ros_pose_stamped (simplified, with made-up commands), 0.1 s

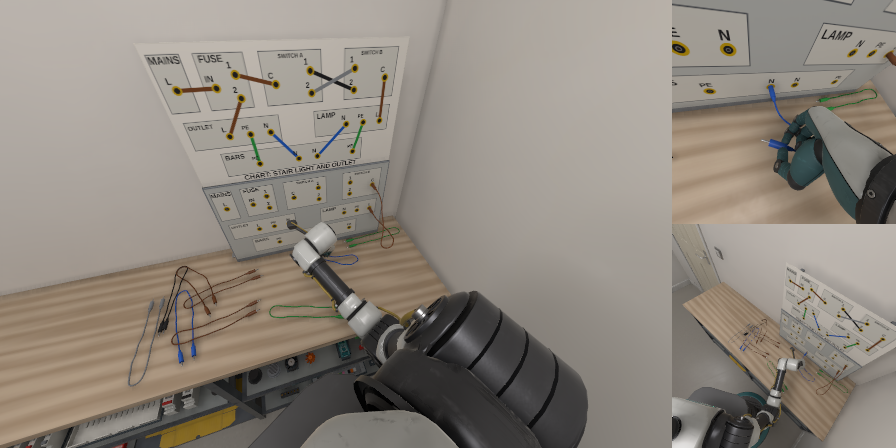R 492 -352 89, 18 32 -93, 44 -87 -22, 0, tips 18 36 106, 19 56 108, 7 45 63, -10 43 55, -22 42 50. Base. Head -43 43. Camera 51 -61 750, 53 -50 -68, -68 -73 0
pose: {position: {x: 0.4924, y: -0.3523, z: 0.0889}, orientation: {x: -0.959, y: -0.212, z: -0.123, w: 0.140}}
gripper: {position: 0.0000}
thumb: {thumb_x: 0.0184, thumb_y: 0.0359, thumb_z: 0.1060}
index: {index_x: 0.0190, index_y: 0.0559, index_z: 0.1080}
middle: {middle_x: 0.0067, middle_y: 0.0449, middle_z: 0.0628}
ring: {ring_x: -0.0099, ring_y: 0.0429, ring_z: 0.0554}
little: {little_x: -0.0222, little_y: 0.0417, little_z: 0.0503}
base: {forward: 0.0000, left: 0.0000, turn_left: 0.000}
head: {pan: -0.753, tilt: 0.748}

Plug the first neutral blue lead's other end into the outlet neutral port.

pose: {position: {x: 0.5142, y: -0.3499, z: 0.0981}, orientation: {x: -0.980, y: -0.089, z: -0.145, w: 0.101}}
thumb: {thumb_x: 0.0204, thumb_y: 0.0539, thumb_z: 0.0940}
index: {index_x: 0.0221, index_y: 0.0389, index_z: 0.0960}
middle: {middle_x: 0.0067, middle_y: 0.0450, middle_z: 0.0628}
ring: {ring_x: -0.0101, ring_y: 0.0425, ring_z: 0.0557}
little: {little_x: -0.0219, little_y: 0.0417, little_z: 0.0502}
base: {forward: 0.0002, left: -0.0001, turn_left: 0.000}
head: {pan: -0.755, tilt: 0.748}
